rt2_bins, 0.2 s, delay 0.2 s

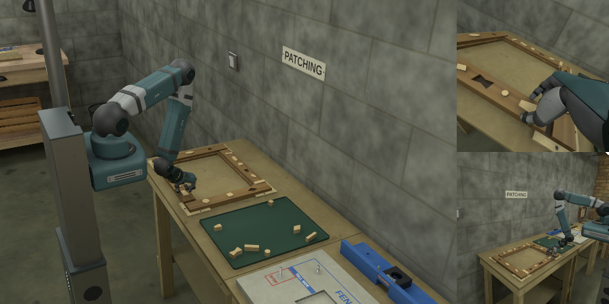R 369 173 38, 1 34 -94, 100 1 1, 20, tips 16 22 124, 16 72 126, 6 43 73. Base. Camera -255 -1377 1073, 42 78 -46, 88 -47 0

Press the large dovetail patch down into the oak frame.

0 127 128 134 128 128 128 200 128 128 128 128 128 128 128 128 128 128 128 128
